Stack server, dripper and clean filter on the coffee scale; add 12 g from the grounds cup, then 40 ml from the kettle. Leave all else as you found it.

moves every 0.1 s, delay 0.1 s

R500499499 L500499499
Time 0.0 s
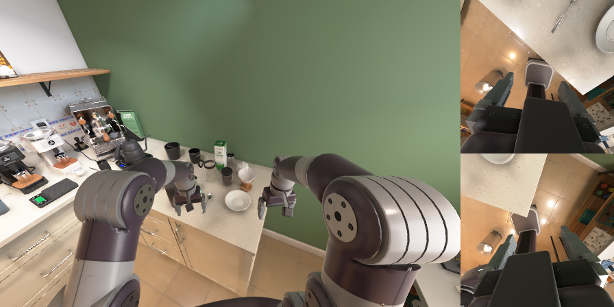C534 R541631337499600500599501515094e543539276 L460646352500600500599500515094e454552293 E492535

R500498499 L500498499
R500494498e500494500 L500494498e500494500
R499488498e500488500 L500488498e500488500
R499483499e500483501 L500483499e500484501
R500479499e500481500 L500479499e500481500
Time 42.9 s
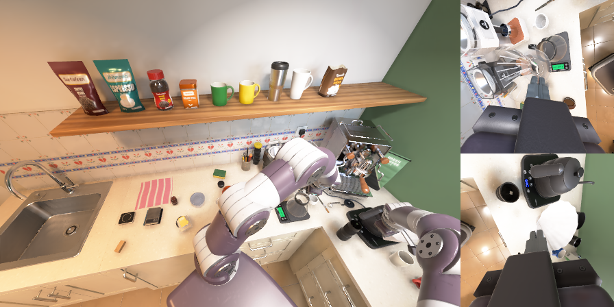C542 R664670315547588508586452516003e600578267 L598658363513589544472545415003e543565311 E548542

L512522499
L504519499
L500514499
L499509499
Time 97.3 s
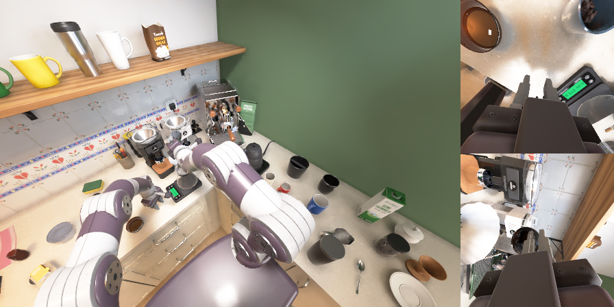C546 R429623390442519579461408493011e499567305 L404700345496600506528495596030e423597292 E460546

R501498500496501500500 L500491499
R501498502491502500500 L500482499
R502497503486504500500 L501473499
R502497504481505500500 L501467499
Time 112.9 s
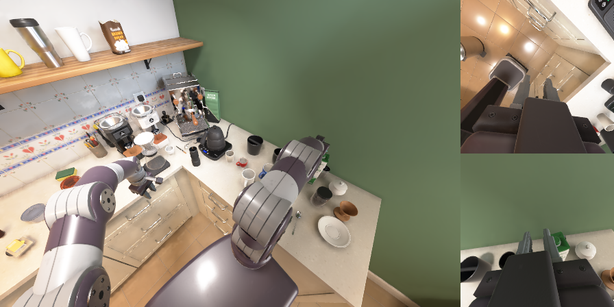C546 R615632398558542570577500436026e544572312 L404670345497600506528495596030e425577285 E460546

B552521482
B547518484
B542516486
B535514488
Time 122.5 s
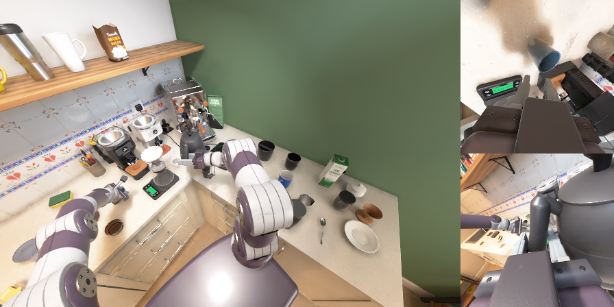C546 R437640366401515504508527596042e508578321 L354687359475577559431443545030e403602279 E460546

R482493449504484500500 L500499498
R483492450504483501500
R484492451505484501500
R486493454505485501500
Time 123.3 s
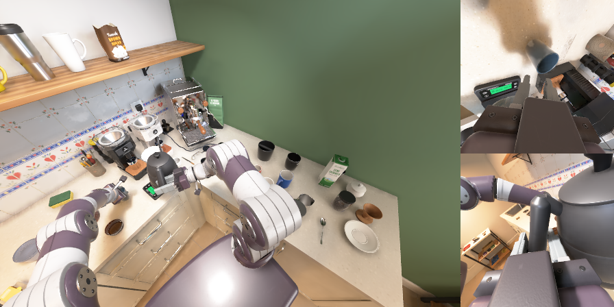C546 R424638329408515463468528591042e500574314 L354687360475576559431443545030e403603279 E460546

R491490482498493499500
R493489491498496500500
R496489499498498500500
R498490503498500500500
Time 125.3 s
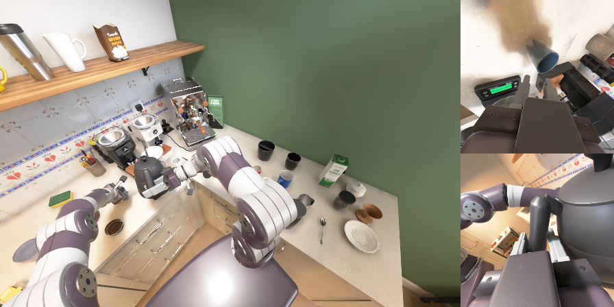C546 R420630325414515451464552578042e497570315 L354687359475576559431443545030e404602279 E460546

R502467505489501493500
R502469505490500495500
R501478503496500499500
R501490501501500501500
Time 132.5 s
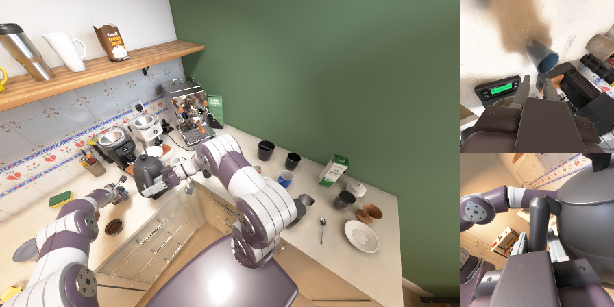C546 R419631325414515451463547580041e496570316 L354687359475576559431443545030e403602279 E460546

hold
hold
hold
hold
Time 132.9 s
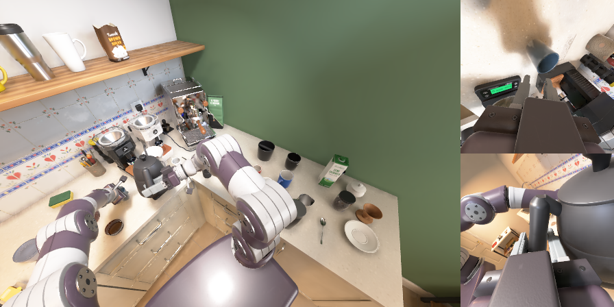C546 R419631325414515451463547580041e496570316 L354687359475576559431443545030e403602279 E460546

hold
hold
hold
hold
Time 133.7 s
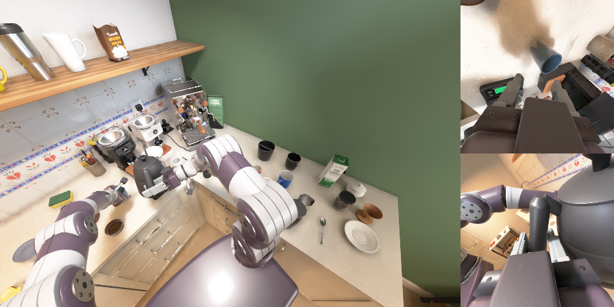C546 R420633324413516453463541583041e497570314 L358687354475576560431443544082e407600275 E460546

R510507500511503503500 L516499479
R513508510511506503500 L513500483
R515505525508509503500 L509500488
R517502536504511502500 L506499492
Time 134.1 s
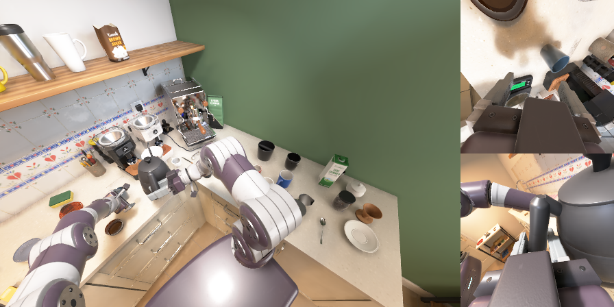C546 R425636327410518461468532589041e500571315 L363687348475576560431443544094e411600269 E460546

R517500543503513501500
R517499545504514501500 L502499498
R518499546504514502500
R518499546503514502500
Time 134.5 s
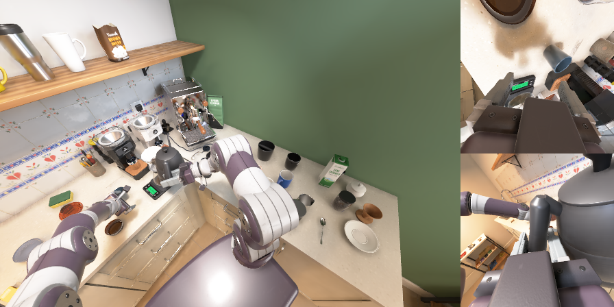C546 R432638346404518480487531594041e505573320 L364687346475576560431443545094e412599268 E460546

R518499546503515501500
R518499546504515501500
R519499546504514501500
R519499546503514500500
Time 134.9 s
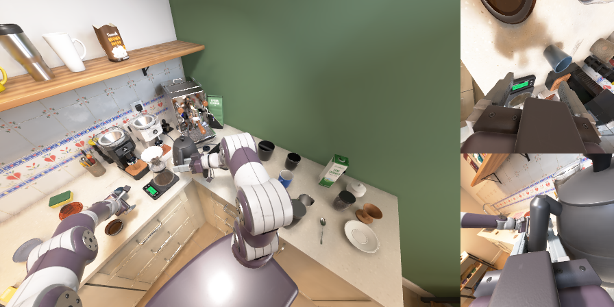C546 R440639367401517502507532594041e509575326 L364687346475576560431443545094e412599268 E460546

R519498546503515500500
R519498547504515500500
R520498546504515500500
R520498546503515500500
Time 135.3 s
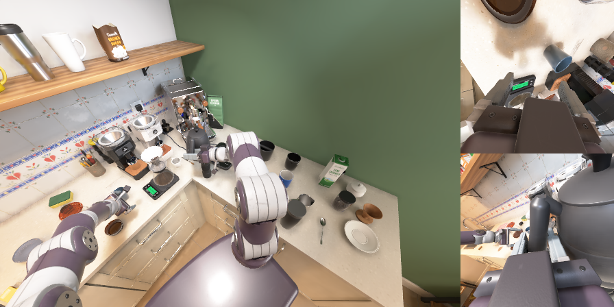C546 R448641388404517523527533590041e512579331 L364687346475576560431443545094e412599268 E460546

R520498545503515500500
R520498545504515499500
R521498546504516499500
R521498545503516499500
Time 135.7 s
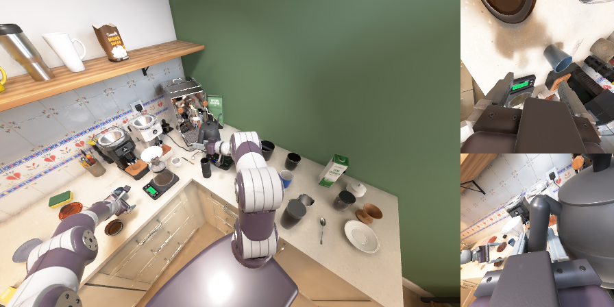C546 R456642409411517543546534582041e514583337 L364687346475576559431443545094e412599267 E460546

R520500543503515499500
R519504541503514499500
R516512535503512498500
R513519528503510498500
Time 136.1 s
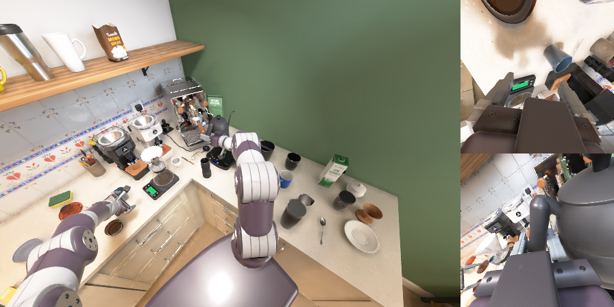C546 R465647430423516562563534570041e514591343 L364687346475576559431443545094e411599267 E460546

R509523519503507498500
R506524511503505498500
R503524504
R500523500e498527503 Le499500502
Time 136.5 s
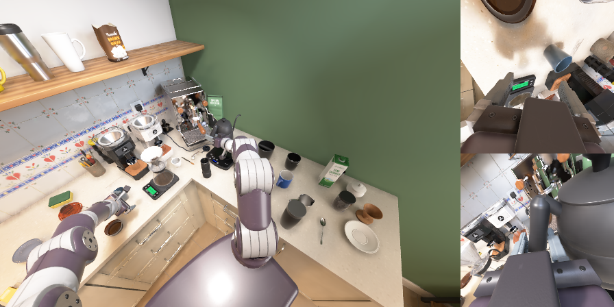C546 R468660437428516567568534565041e514602347 L364687346475576559431443545094e411599267 E460546

R499519499
R499516499
R500512499503501498500
R500511498
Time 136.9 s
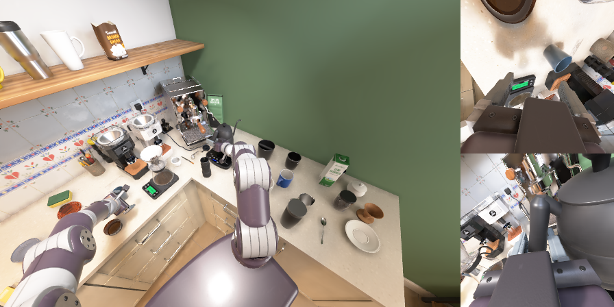C546 R468667438428516567568535565041e514610349 L364685346475576560431443545094e411597267 E460546

R499508497
R499504498
R500502498
R500500498
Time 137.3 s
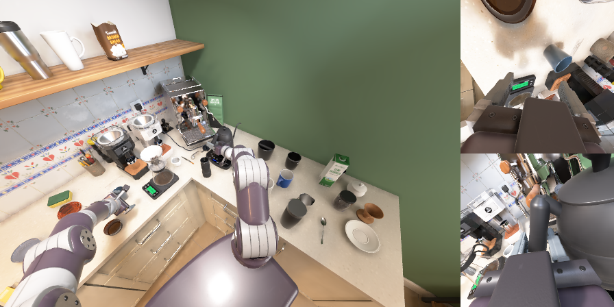C546 R467672438428516568568535564041e514613349 L364685346475576559431443545094e411597267 E460546

hold
hold
hold
R501496498504500496500
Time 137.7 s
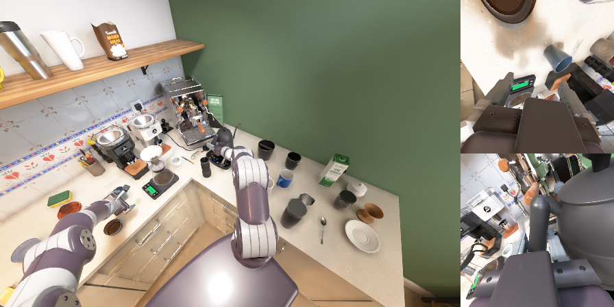C546 R467673438428516568568535564041e514614349 L364685346475576559431443545094e411597267 E460546

hold
R500495498504500497500 L499499497
R500496498504500497500
R500496498
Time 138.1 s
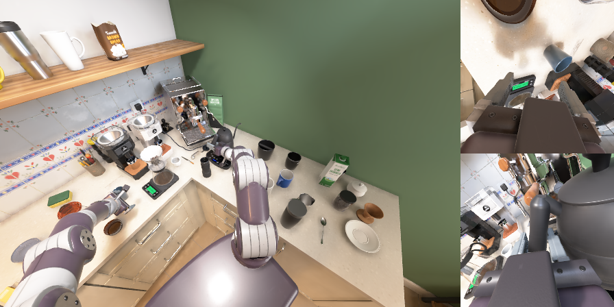C546 R467673438429516568569533564041e514614349 L364685346475576559431443545094e411598267 E460546

hold
R500495498504500497500
R500496498
R500501496502499497500
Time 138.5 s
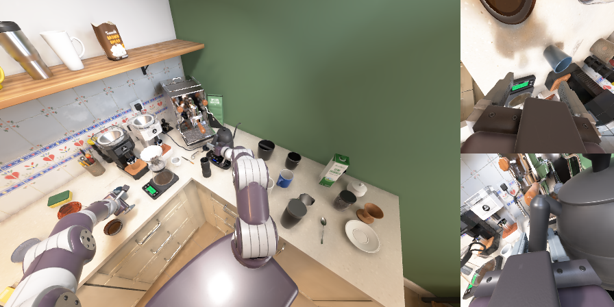C546 R467673438429516569569532564041e514614349 L364685346475576559431443545094e411598267 E460546

R501507495501499497500
R502511495501500498500
R502513494500500498500
R502512496501500497500
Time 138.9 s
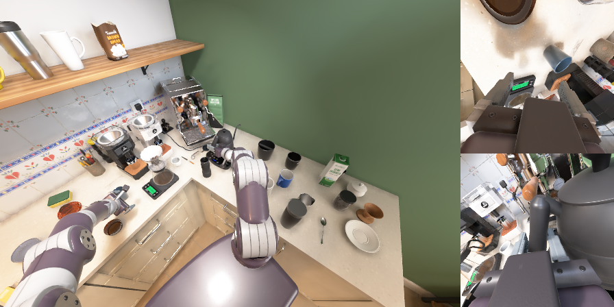C546 R468678436428518567568534565041e514618350 L364685346475576559431443545094e411598267 E460546

R502509498
R502505499504501496500
R502502500504501496500
R502501500504500497500
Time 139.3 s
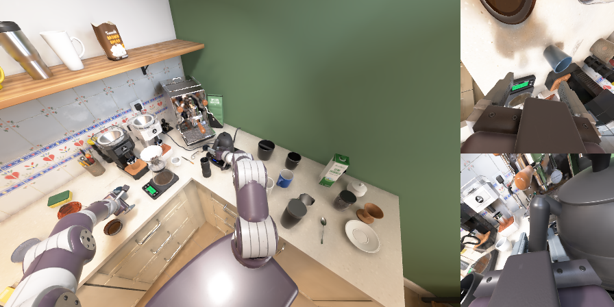C546 R468683437429519568569532564041e514622350 L364685346475576559431443545094e411598267 E460546

R502500499
R501500498
R500501498500501499500
R500501497
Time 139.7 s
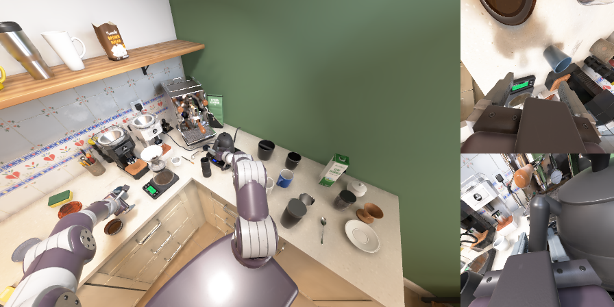C546 R468684437428518567569531565041e514623351 L364685346475576560431443545094e411598268 E460546

R500501497501500499500
hold
R500501497501500499500
R500497498503500498500
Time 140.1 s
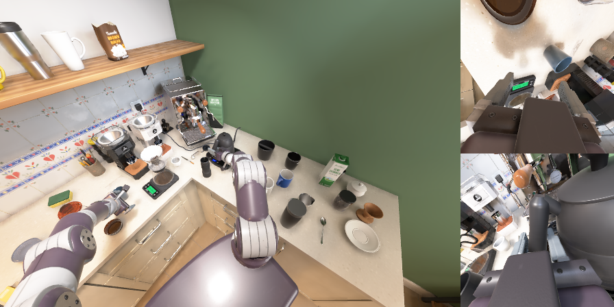C546 R468684437429518568569532565041e514623351 L364685346475576560431443545094e411598268 E460546

hold
R500496499502500498500
hold
R500496497
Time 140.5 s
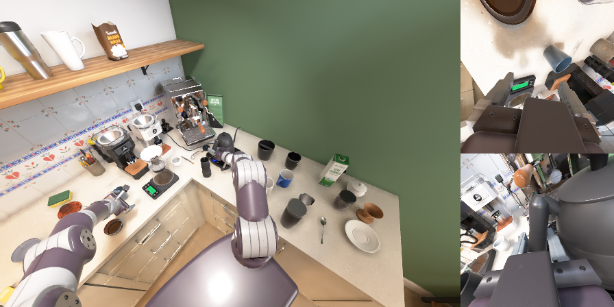C546 R468684437429518568570532565041e514622350 L364685346475576559431443545094e411598268 E460546

hold
R500496498
R500496498503500498500
R500496497
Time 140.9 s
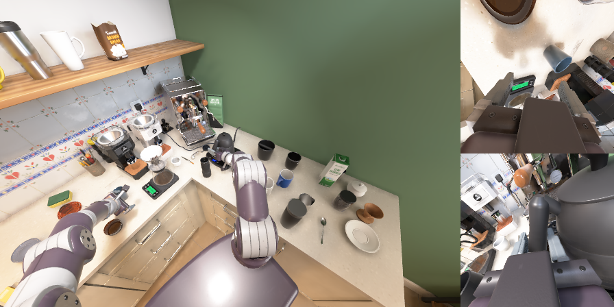C546 R468684436429518568570531565041e514622350 L364685346475576559431443545094e411598267 E460546

hold
hold
hold
hold
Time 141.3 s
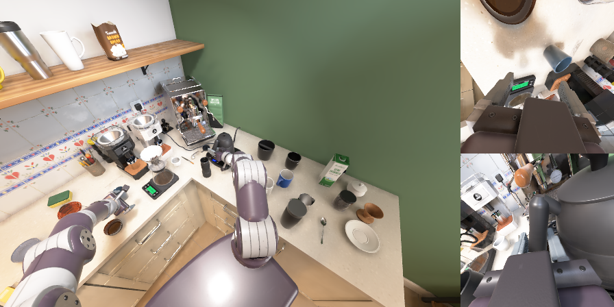C546 R468684436429518568570531565041e514622350 L364685346475576559431443545094e411598267 E460546

R500499499499500500510
R500501499498500501505
R501504498
R501505499500500500500
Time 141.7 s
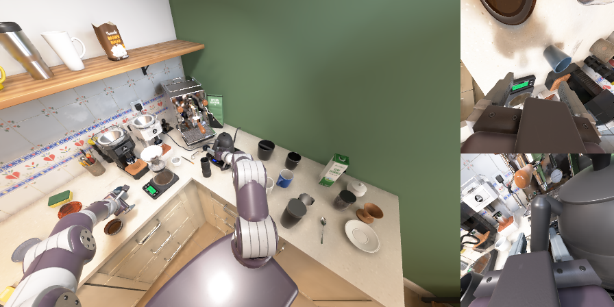C546 R468684437428519567569534564046e514623351 L364685346475576560431443544094e411598269 E460546

R500502499
R499501498
R499502497
R499502496
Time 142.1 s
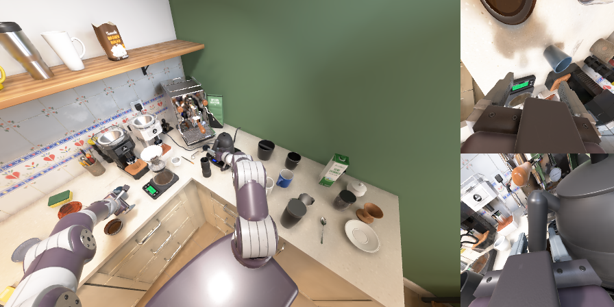C546 R468686437428519567569533564046e514624351 L364685346475576560431443545094e411598268 E460546

R498502496
R498501497
R499500498
hold
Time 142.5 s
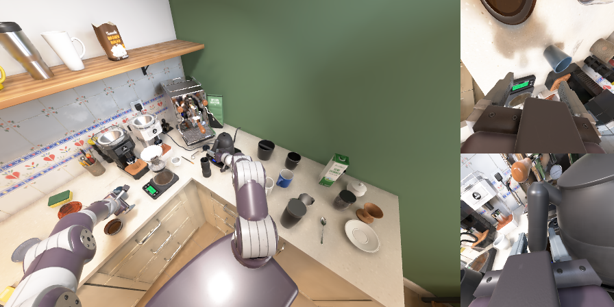C546 R467687436428519567569533564046e514625351 L364685346475576560431443545094e411598268 E460546

hold
R506497492
R513496485
R519491480
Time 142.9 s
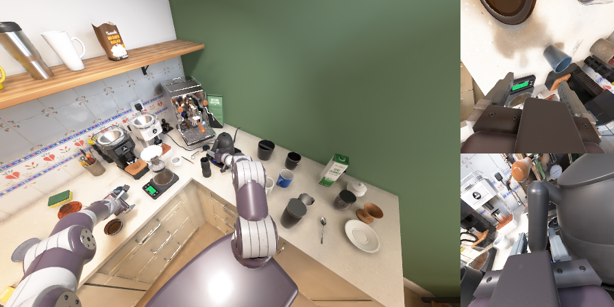C546 R470686433429519567569533564046e515622350 L364685346475576559431443545094e411598268 E460546

R523485476
R522472477501500499500
R519460479
R514456480
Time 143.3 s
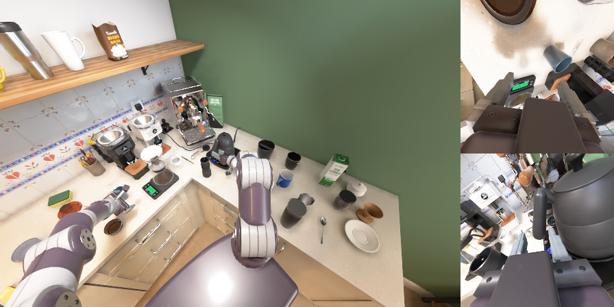C546 R479678425429519568570532564046e520607345 L364685346475576559431443545094e411598268 E460546

R509458479
R504469473
R500481467
R498491467
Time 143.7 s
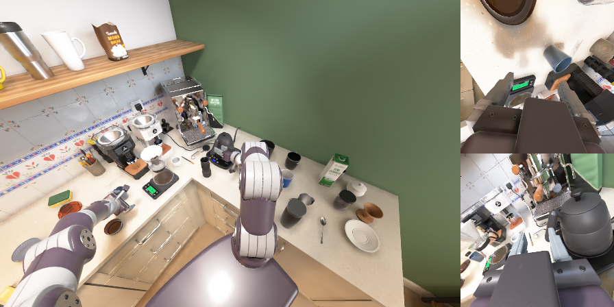C546 R482663415430519568570532563046e522592337 L364685346475576559431443545094e411598268 E460546

R498497471
R498499477
R498499481
R499499485
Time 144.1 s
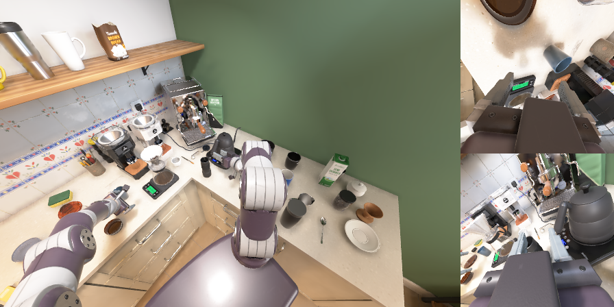C546 R482661404429519568570532564046e522588333 L364685347475576560431443545094e411598269 E460546

R499499490
R499499494
hold
hold
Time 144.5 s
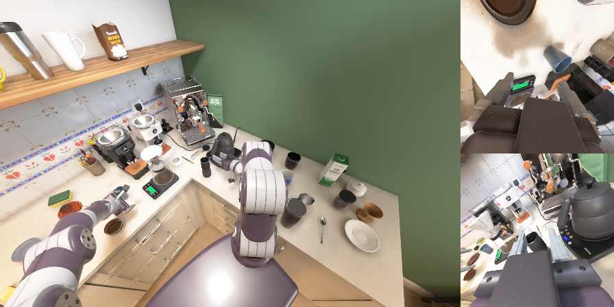C546 R481661400429519568570532564046e522588332 L364685347475576560431443545094e411598269 E460546

hold
hold
hold
hold
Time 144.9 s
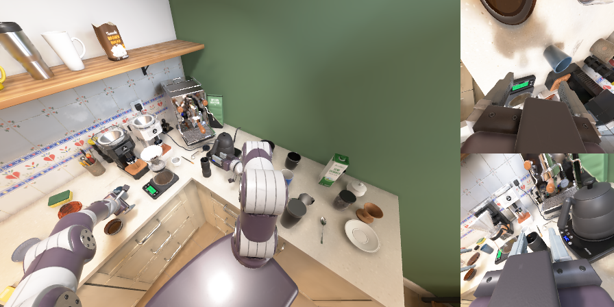C546 R481661400429519568570532564046e522588332 L364685346475576560431443545094e411598268 E460546

hold
hold
hold
hold
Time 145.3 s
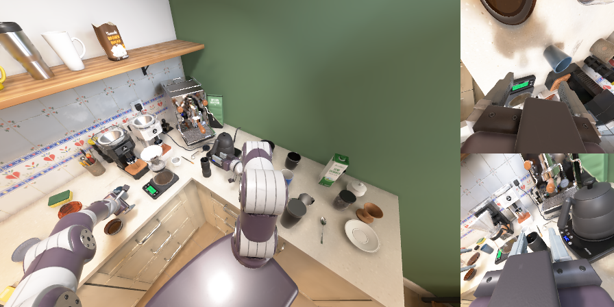C546 R481661400429519568570532564046e522588332 L364685346475576560431443545094e411598268 E460546

hold
hold
hold
hold
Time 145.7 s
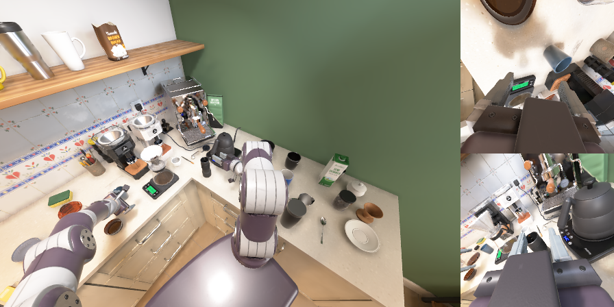C546 R481661400429519568570532564046e522588332 L364685346475576560431443545094e411598268 E460546

hold
hold
hold
hold
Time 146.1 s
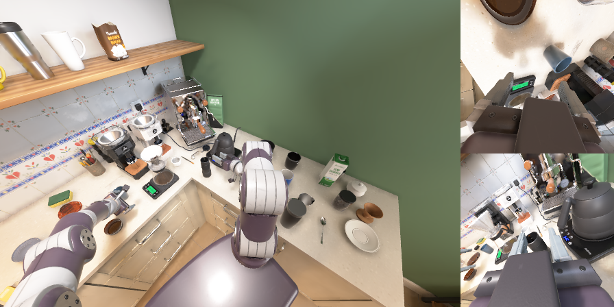C546 R481661400429519568570532564046e522588332 L364685346475576560431443545094e411598268 E460546

done
